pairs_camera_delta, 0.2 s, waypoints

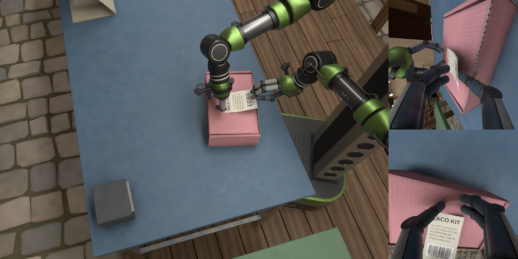R 75 -101 1155, -6 33 94, -38 -88 28, 27, tips 0 -24 147, 12 21 146, -12 20 146. L 216 -118 1137, -87 25 43, 49 35 80, 15, tips 0 18 146, 12 -15 147, -12 -14 147. Base. Camera 1105, 0 -43 -90

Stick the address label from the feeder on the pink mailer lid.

R: position x=+3 y=+0 z=-3 rotation rx=+0.5 ry=+0.1 rz=-0.1 grip=-3 thumb thumb_x=+0 thumb_y=+3 thumb_z=+0 index index_x=+0 index_y=+0 index_z=+0 middle middle_x=+0 middle_y=+0 middle_z=+0 | L: position x=-1 y=+0 z=+1 rotation rx=+0.0 ry=+0.1 rz=+0.0 grip=-4 thumb thumb_x=+0 thumb_y=+1 thumb_z=+0 index index_x=+0 index_y=+4 index_z=+0 middle middle_x=+0 middle_y=+6 middle_z=+0 | base forward=+0 left=+0 turn_left=+0.0
